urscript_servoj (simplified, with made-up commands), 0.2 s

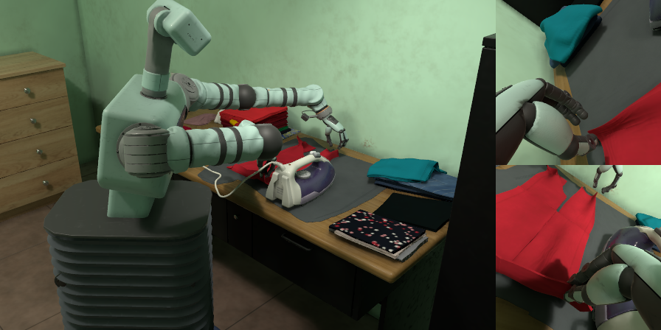R joints 103 -7 -91 77 -147 69 -103, 352 285 53, -16 14 -98, 86 50 -7, 0, tips 12 36 105, 19 44 106, 4 40 105. L joints 57 61 -30 36 116 -69 -42, 629 535 54, 5 8 -100, -86 51 0, 22, tips 13 -23 104, 17 -57 105, 3 -58 105. Torso joints 183. Camera 331 -1213 788, -2 91 -42, 100 2 -1
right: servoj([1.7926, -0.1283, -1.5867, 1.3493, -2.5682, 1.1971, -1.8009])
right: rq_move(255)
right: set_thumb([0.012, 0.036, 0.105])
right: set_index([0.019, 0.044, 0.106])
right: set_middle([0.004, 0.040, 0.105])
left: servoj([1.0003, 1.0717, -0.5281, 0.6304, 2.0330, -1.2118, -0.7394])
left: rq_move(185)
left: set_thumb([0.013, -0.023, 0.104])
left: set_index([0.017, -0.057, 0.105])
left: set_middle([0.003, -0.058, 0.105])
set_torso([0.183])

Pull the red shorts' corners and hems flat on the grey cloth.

right: set_thumb([0.020, 0.080, 0.074])
right: set_index([0.014, 0.012, 0.086])
right: set_middle([0.004, 0.028, 0.096])
left: servoj([1.0041, 1.0502, -0.5258, 0.5997, 2.0251, -1.1986, -0.7654])
left: rq_move(206)
left: set_thumb([0.014, -0.030, 0.102])
left: set_index([0.017, -0.051, 0.103])
left: set_middle([0.003, -0.055, 0.104])
